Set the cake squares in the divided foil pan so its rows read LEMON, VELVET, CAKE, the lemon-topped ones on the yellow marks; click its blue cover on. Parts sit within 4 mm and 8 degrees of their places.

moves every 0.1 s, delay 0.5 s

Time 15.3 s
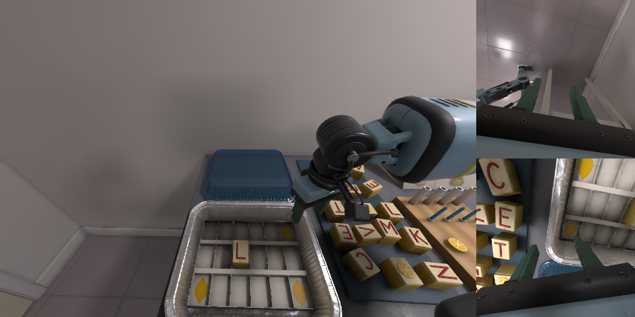C538 R546592312500600499402500478061e619527290 L397577268500600500502500600050e357543205 E490538

R519501508500538500500e511503489
R520501508501538500500e510504489
R520502508501539500500e510505489
R519503508500539500500e509504490
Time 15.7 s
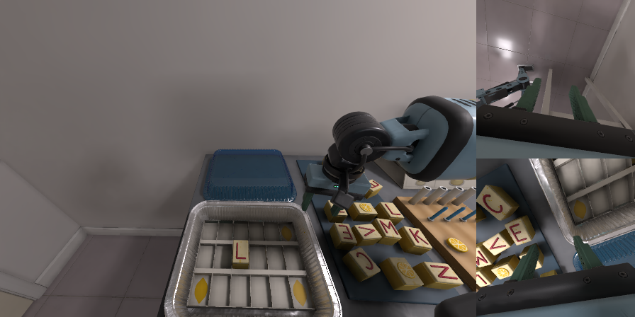C538 R554592315500600499407500536061e625528285 L397577268500600500502500600050e357543205 E490538

R519504508500538500500
R518505508500537500500
R515506507500533500500
R512505505500525500500
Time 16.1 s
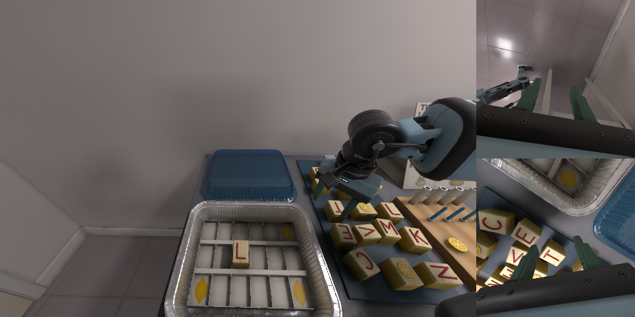C538 R563592319500600500442500581061e629530280 L397577268500600500502500600050e357543205 E490538

R506503502500514500500
hold
R500500500
hold
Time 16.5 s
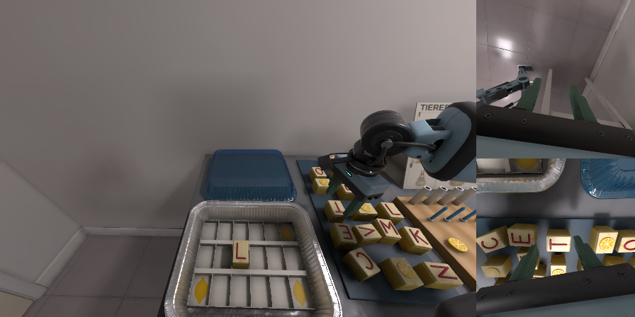C538 R571594322500600500493500600061e632532276 L397577268500600500502500600050e357543205 E490538

R500501500
R500507500
R500513500
R500516500
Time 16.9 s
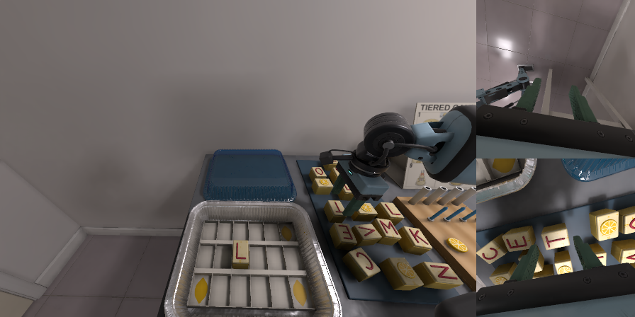C538 R572595322500600500505500600061e633533276 L397577268500600500502500600050e357543205 E490538

R500516500
R500514500e497499503
R500511501500501500497e498498502
R500507501e498500502
R500505500500500500497e500502501 Le501498499
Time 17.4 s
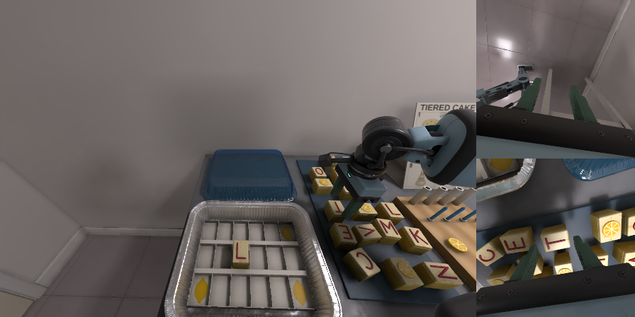C538 R572599322500600500505500600061e633535276 L397577268500600500502500600050e357543205 E490538

hold
hold
hold
R500500500500500500497
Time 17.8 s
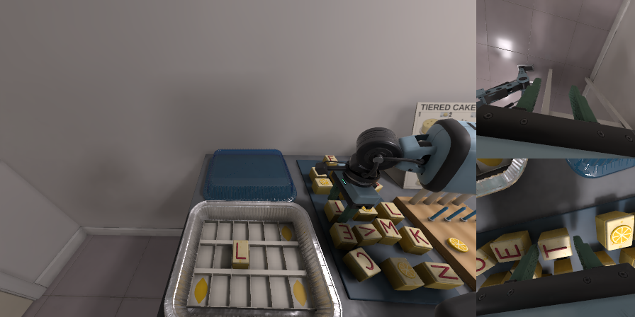C538 R572604322500600500506500600058e632534277 L397577268500600500502500600050e357543205 E490538

hold
R500500500500500500497
hold
hold
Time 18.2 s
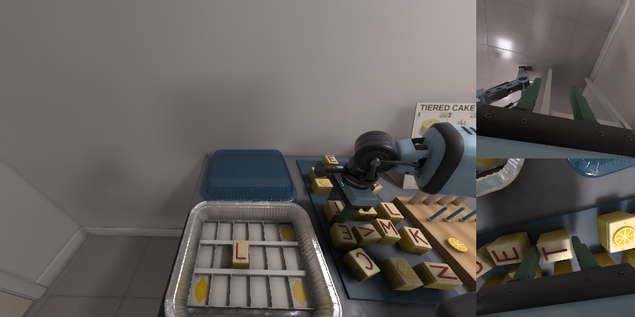C538 R572606323500600500506500600055e632535277 L397577268500600500502500600050e357543205 E490538

R500500500500500500497
hold
hold
hold
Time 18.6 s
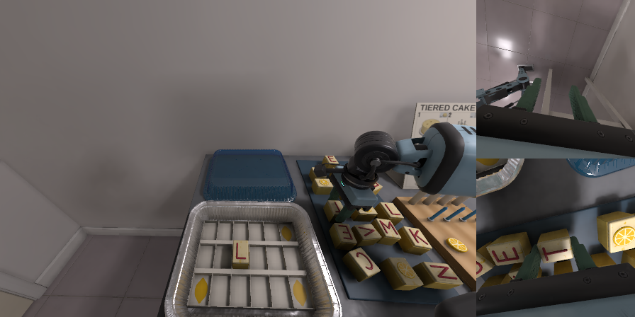C538 R572606323500600500506500600049e632535277 L397577268500600500502500600050e357543205 E490538

R501500500500500499497
R501499499500500499496
R500492499
R500484500
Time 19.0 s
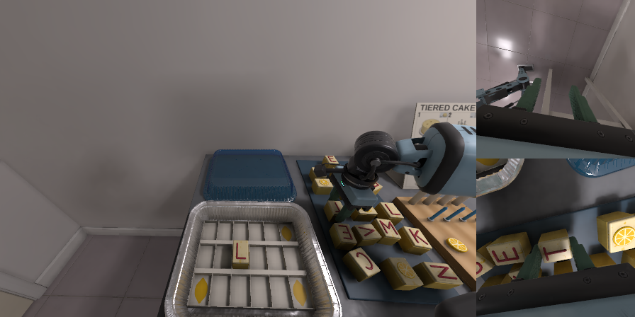C538 R572605323500600500506500600046e632535277 L397577268500600500502500600050e357543205 E490538

R500476500
R500472500500499500500
R498473499500495500500
R495478496500489500500e500500500
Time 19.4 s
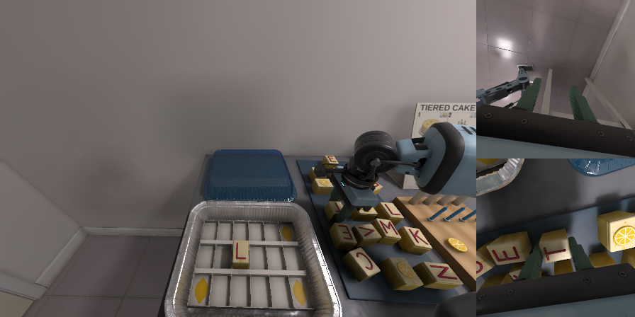C538 R573604322501600500506500600043e632535277 L397577268500600500502500600050e357543205 E490538

R491483493500477500500e498499502
R488489490499467500500
R485492488499462500500
R483495488500461500500
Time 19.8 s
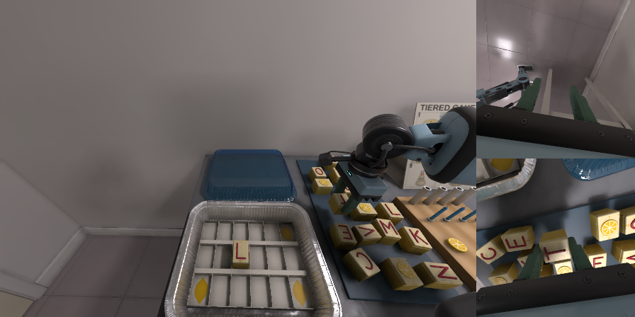C538 R572593322501600500503500600043e633532276 L397577268500600500502500600050e357543205 E490538

R483497487500461500500
R483498487500462500500e493494507
R483500487500462500500
R483500487500461500500
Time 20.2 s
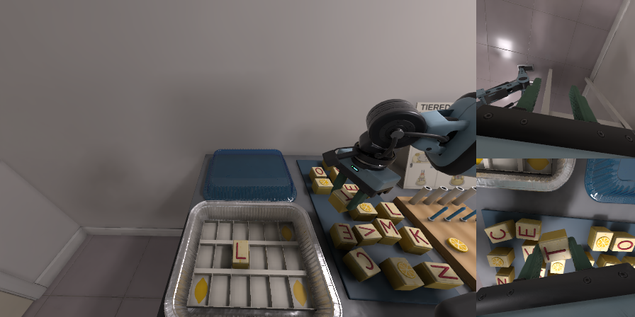C538 R567587318500600500460500591043e632531277 L397577268500600500502500600050e357543205 E490538

R484500487500461500500
R483500487500461500500e491497509
R483500487500462500500e492494508
R483500487500462500500e490494509
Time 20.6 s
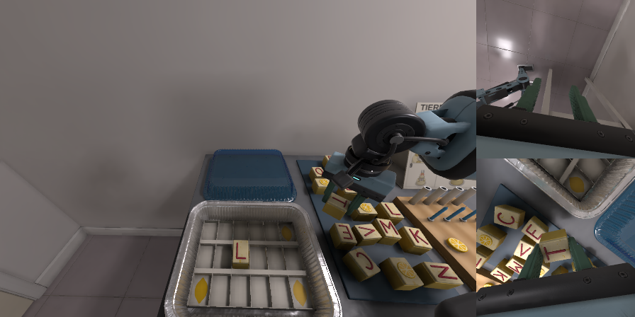C538 R560587313500600500416500554043e629530280 L397577268500600500502500600050e357543205 E490538

R483500488500461500500
R483501487499461500500
R484501487499462500500
R484502487500462500500e489497510
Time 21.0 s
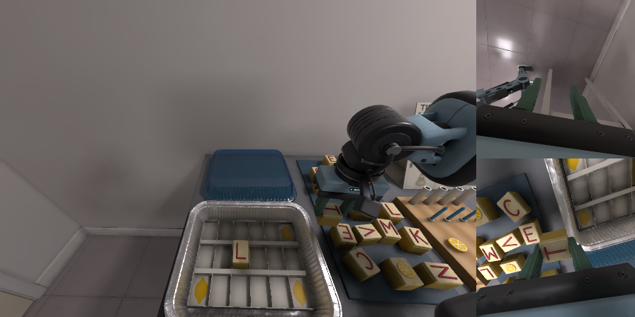C538 R552586307500600501400500498043e626528284 L397577268500600500502500600050e357543205 E490538

R483504487500461500500e487496511
R484505487500461500500
R485507488500462500500
R485509490500463500500
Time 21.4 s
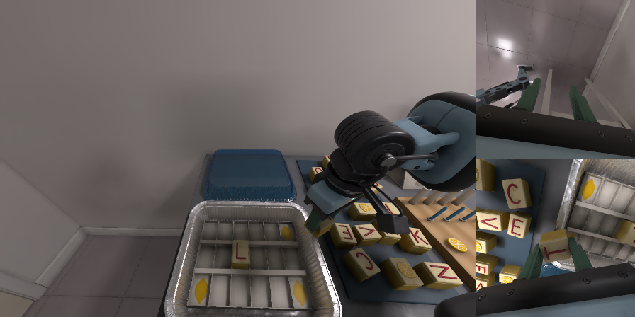C538 R545587301500600500417500443043e621528288 L397577268500600500502500600050e357543205 E490538

R488509491500469500500e487502510
R491508493500477500500e491501507
R495505496500487500500
hold
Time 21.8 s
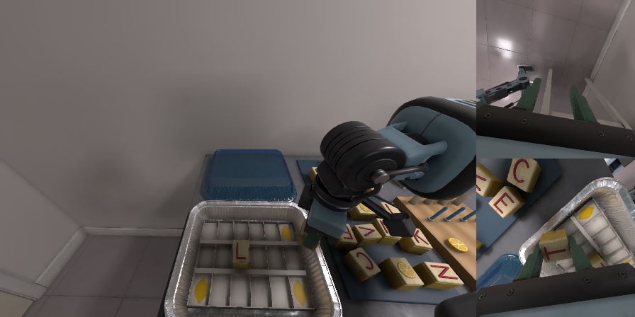C538 R538589296500600500462500407043e615527293 L397577268500600500502500600050e357543205 E490538

hold
hold
R501507501
R500514501
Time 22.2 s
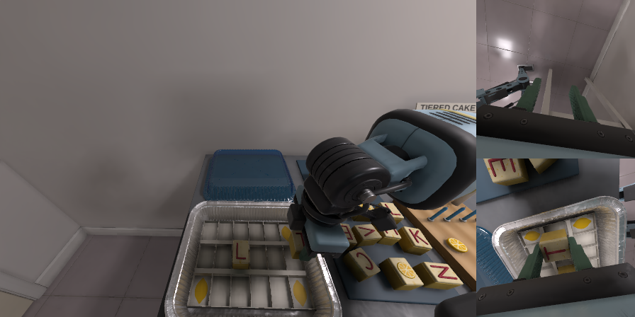C538 R534592293500600500497500400043e610528297 L397577268500600500502500600050e357543205 E490538

R500518501499500500500
R500518500
R500517500
R500514500
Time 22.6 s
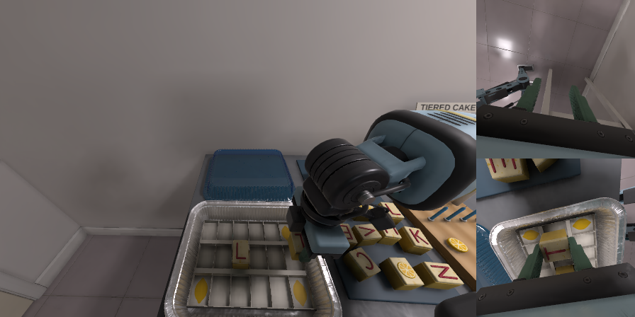C538 R534593293500600500498500400043e610529297 L397577268500600500502500600050e357543205 E490538

R500511500
R500509500
R500507500
R500504500500500500512
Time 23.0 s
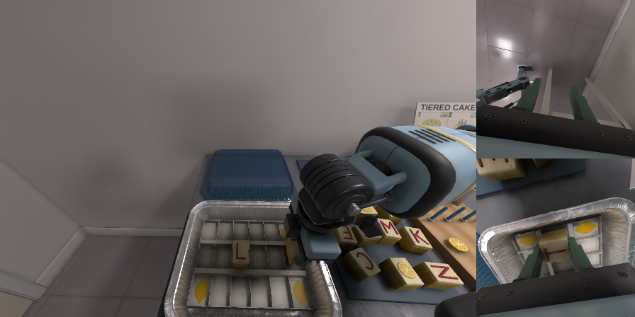C538 R534601293500600499498499400043e610534298 L397577268500600500502500600050e357543205 E490538

R500502500e500497500
hold
hold
hold
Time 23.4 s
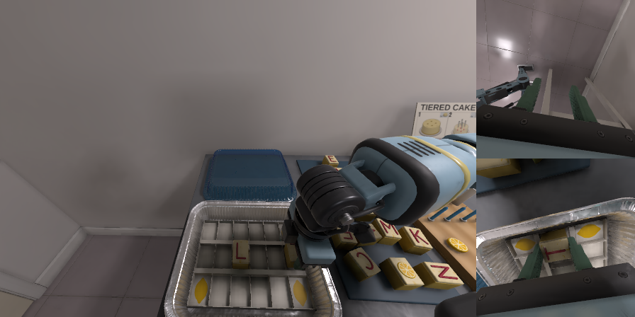C538 R534605293500600500498500400043e610536299 L397577268500600500502500600050e357543205 E490538

hold
R500492500
R500483501
R502474503
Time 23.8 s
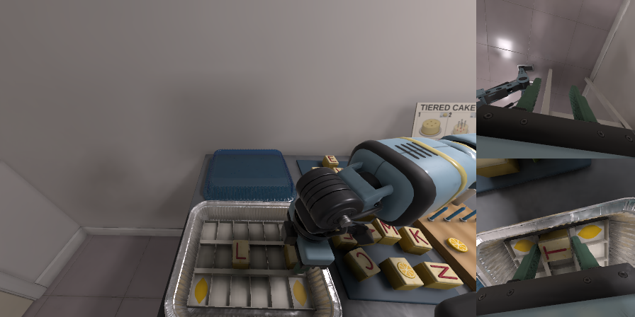C538 R534606293500600500498500400055e609535299 L397577268500600500502500600050e357543205 E490538

R506470508500500500506
R516475522
R526484537
R533493547500501500500e524503481
R537498551e520504483
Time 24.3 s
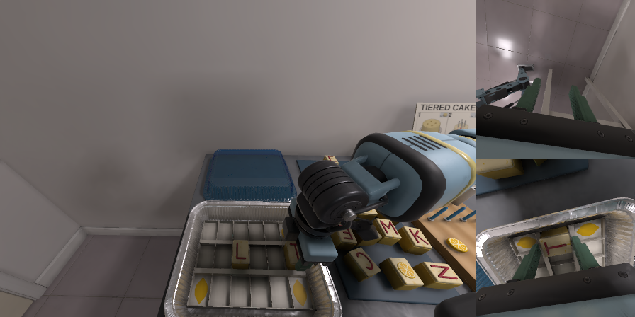C538 R534599294500600500498500400055e610532298 L397577268500600500502500600050e357543205 E490538

R538499553e514507488
R538500554e510507492
R537501554e504504497
R537501554501501499500e499501501
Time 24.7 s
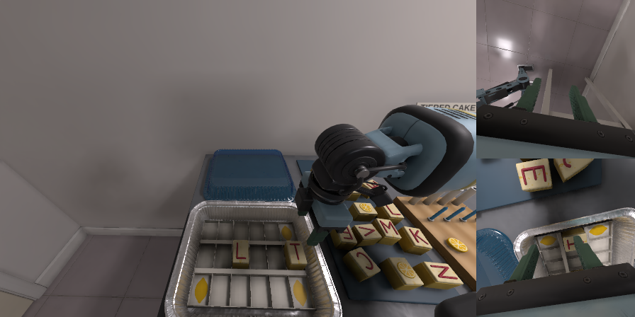C538 R545591308500600499497499400061e619531291 L397577268500600500502500600050e357543205 E490538

R538500554
R537500554501501500500
R537500554501501500500
R536501553
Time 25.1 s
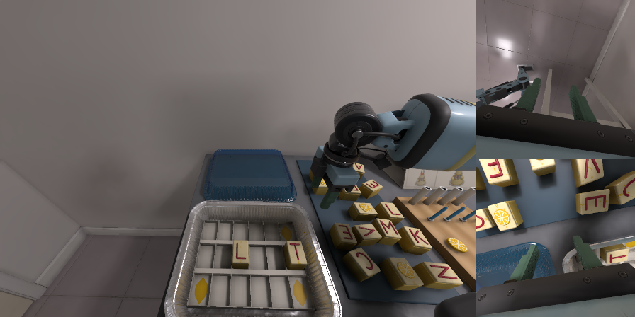C538 R561592331499600499497499400061e624534287 L397577268500600500502500600050e357543205 E490538

R533501549501501499500
R528503543
R523506535
R518507528
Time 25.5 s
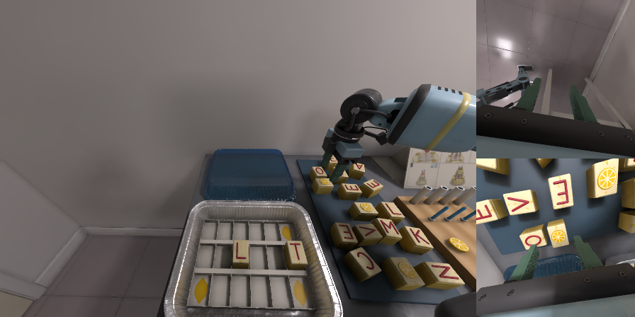C538 R578591354499600500495500400061e621535290 L397576268500600500502500600050e357543205 E490538

R512507520
R506506513
R502504506
R500501502500501500500
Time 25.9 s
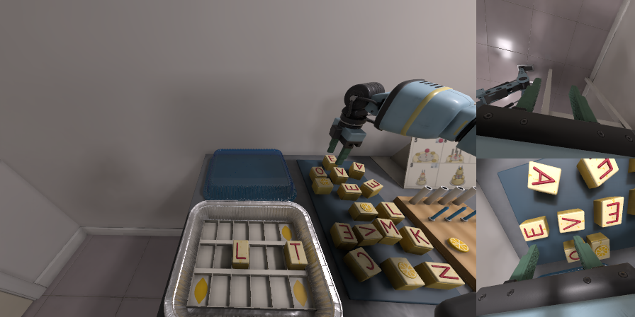C538 R591592372500600500494500400061e611536298 L397576268500600500502500600050e357543205 E490538

hold
hold
R500508500
R500515500
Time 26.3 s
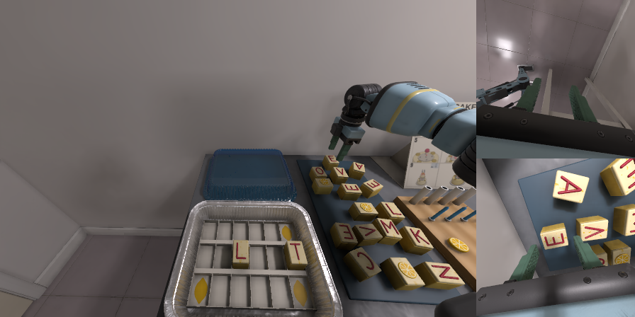C538 R595594378500600500494500400061e606538302 L397577268500600500502500600050e357543205 E490538

R500518500
R500517501
R499514501
R499512500500500499497
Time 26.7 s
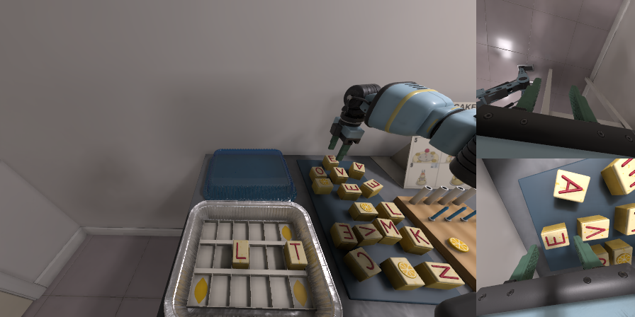C538 R595595378500600500493500400061e605539302 L397577268500600500502500600050e357543205 E490538

R500508500501500499496
R500506500
R501503500500500500497
R500501500
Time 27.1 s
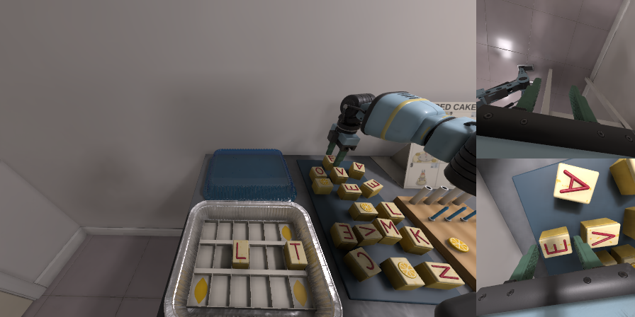C538 R595603378500600500493500400061e605542302 L397576268500600500502500600050e357543205 E490538

hold
R500499500500500500497
hold
R500500500500500500497
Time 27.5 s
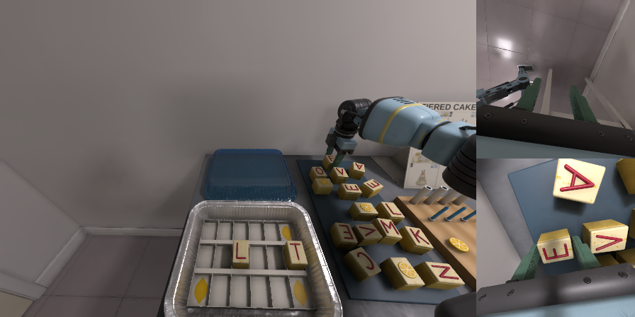C538 R595605378501600501493501400054e605543302 L397576268500600500502500600050e357543205 E490538

hold
hold
R500500500500500500497
hold
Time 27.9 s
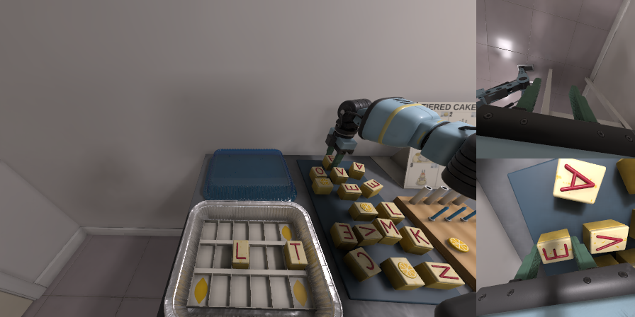C538 R595605378501600500493501400051e605543302 L397576268500600500502500600050e357543205 E490538

hold
hold
R500493499500500501497
R500484499499500501496e499489499
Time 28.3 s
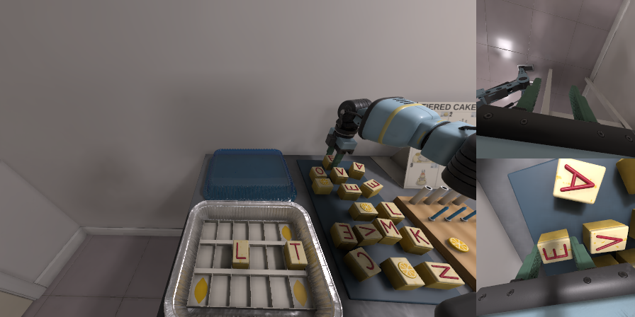C538 R595605378501600500493501400047e605543302 L397577268500600500502500600050e357543205 E490538

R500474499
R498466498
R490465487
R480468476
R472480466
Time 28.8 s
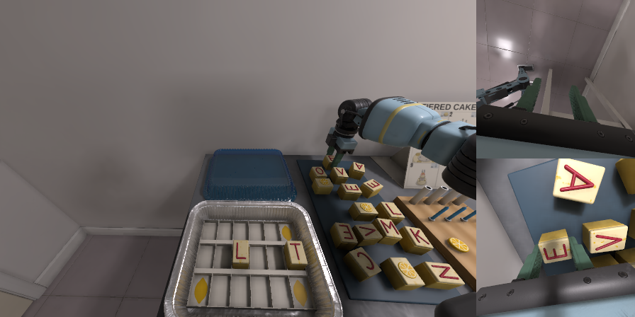C538 R595603378500600500493500400044e605541302 L397577268500600500502500600050e357542205 E490538

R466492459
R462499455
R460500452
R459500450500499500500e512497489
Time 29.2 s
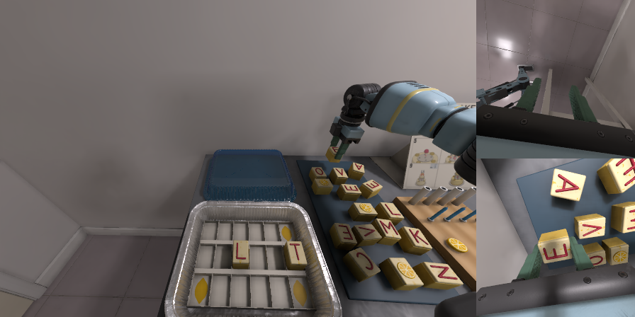C538 R592590375500600500493500400046e610535299 L397577268500600500502500600050e357543205 E490538

R458500449e507496493
R458501450499499501500e502495497
R458502450499499501500e497494501
R457501449
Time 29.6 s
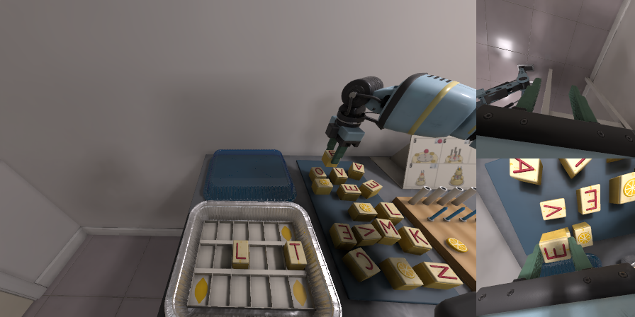C538 R577587357500600500493500400043e619533292 L397577268500600500502500600050e357543205 E490538

R457500449499499500500
R458500450
R459501451499499501500
R461503454e475489515
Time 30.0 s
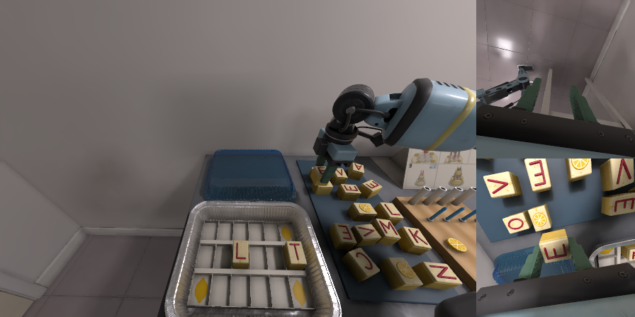C538 R559587336500600500495500400043e620531290 L397577268500600500502500600050e357543205 E490538

R465505458
R471508466499499500500
R478512474
R485512482
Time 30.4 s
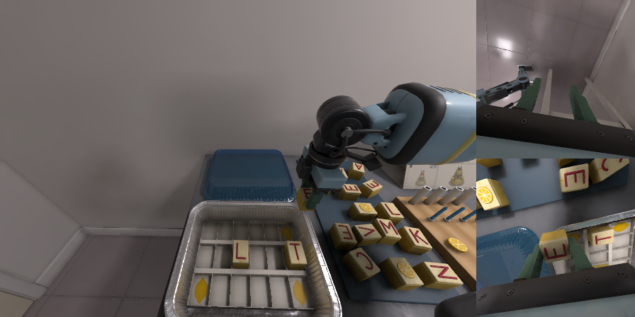C538 R541586314500600500496500400043e613528295 L397577268500600500502500600050e357543205 E490538

R491509488
R495505494
R498502498
hold
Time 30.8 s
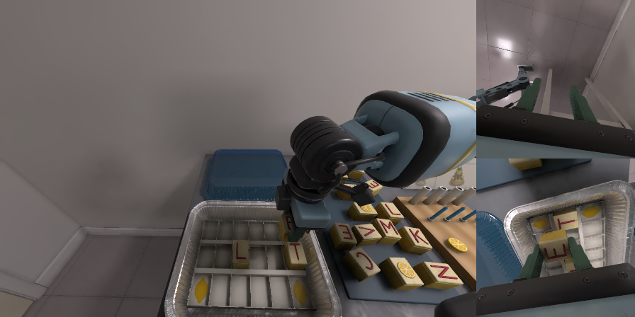C538 R527589298500600500497500400043e602525301 L397577268500600500502500600050e357543205 E490538

R500500500
hold
R500505500
R500512501501500500500
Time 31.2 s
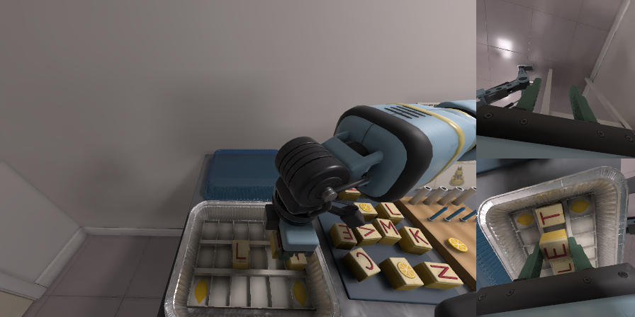C538 R523592293500600500497500400043e599526303 L397577268500600500502500600050e357543205 E490538

R500517501
R500518500
R500517500
R500515500e498505502
R500512500
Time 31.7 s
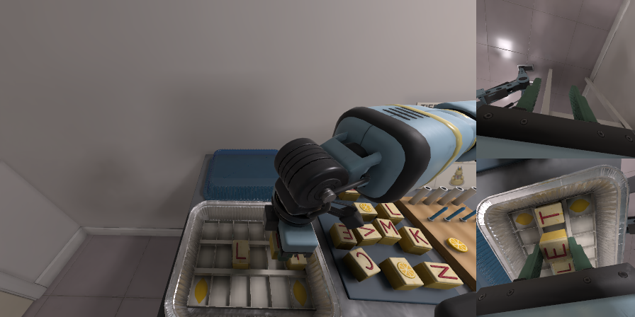C538 R523594293500600500497500400043e599528303 L397577268500600500502500600050e357543205 E490538

R500510500
R500507500
R500505501500500500512
hold
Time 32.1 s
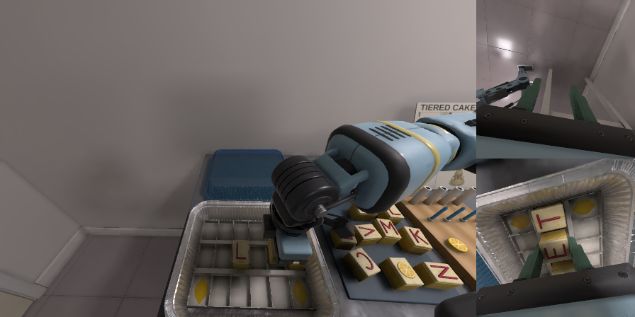C538 R523602293500600500498500400043e598531305 L397577268500600500502500600050e357543205 E490538

R500501500
hold
hold
hold
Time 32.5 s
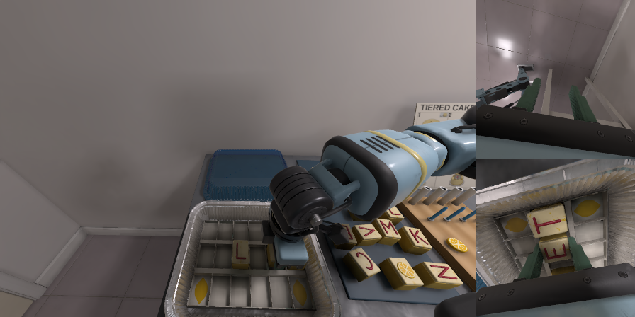C538 R523605293500600500497500400043e597533305 L397577268500600500502500600050e357543205 E490538

R500492500
R501483500
R503474499
R509470498500499500506
R527475498500496500500e531489481
R545484499500492500500e549498470
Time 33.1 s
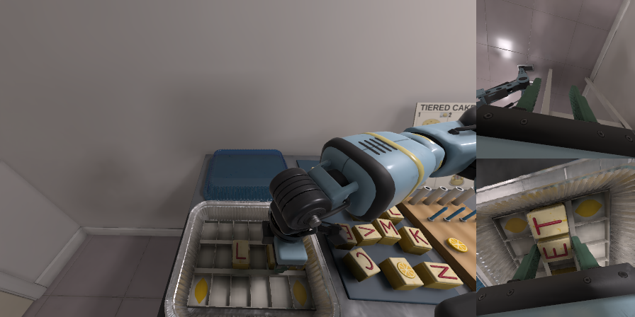C538 R523606294500600500497500400055e597533305 L397577268500600500502500600050e357543205 E490538

R556492507500486500500e557510461
R560498515500481500500e559516453
R561500514500475499500
R561500509500470499500
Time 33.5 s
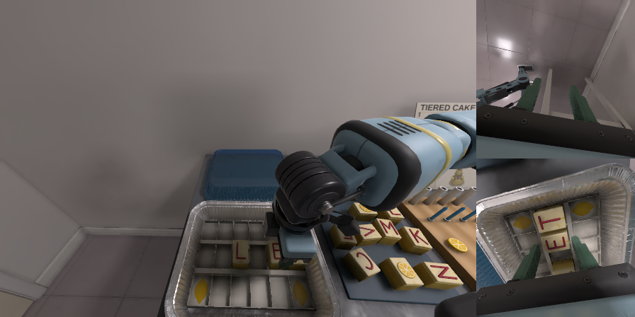C538 R526594293500600501499501400061e605527300 L397577268500600500502500600050e358543205 E490538

R560500503500467499500
R558501498500466499500
R556500493500466499500
R555500489500466498500
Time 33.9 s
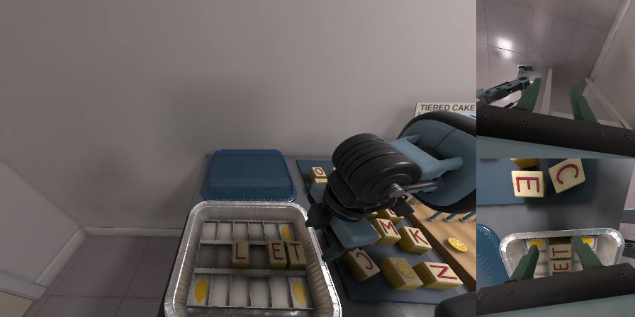C538 R551591297499600501522501402061e630533280 L397577268500600500502500600050e357543205 E490538

R553501484500467498500
R548502481500467499500e508524442
R542503480500469499500e503522448
R534506481500474499500e499512456
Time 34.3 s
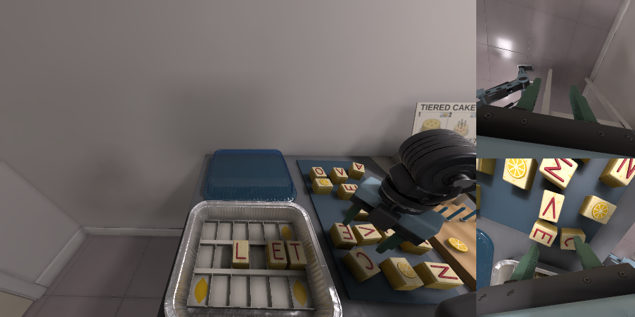C538 R576591297499600500566501425061e644544255 L397577268500600500502500600050e357543205 E490538

R525507484500481499500
R516507489500487499500
R509505494500493499500
R504503498499497500500
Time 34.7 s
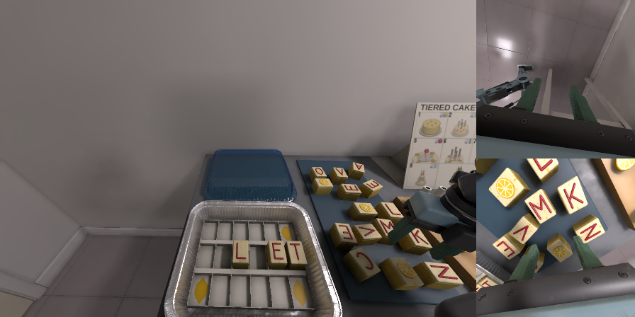C538 R598592290499600500594501465061e648553230 L397577268500600500502500600050e357543205 E490538

hold
R500500500500500500500
hold
R500502500
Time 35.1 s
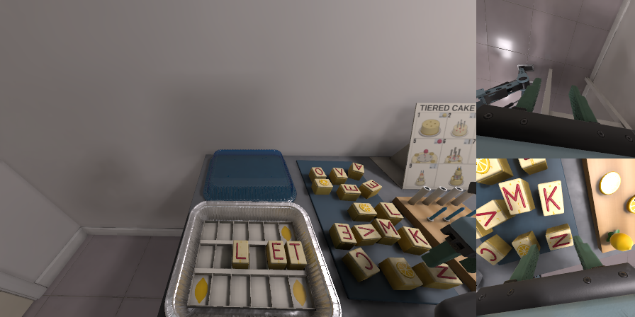C538 R608595283500600501599500490061e647556219 L397577268500600500502500600050e357543205 E490538

R500509499500501499500
R500514498
R500515498
R500514499
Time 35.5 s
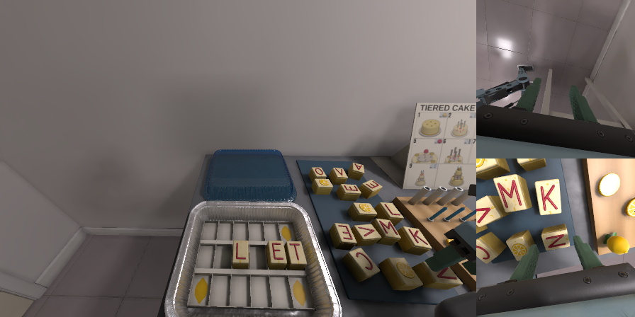C538 R608595283500600500600500491061e647556218 L397577268500600500502500600050e357543205 E490538

R500513500
R500510501501501500497
R499507500500501500496
R500504499500500500500
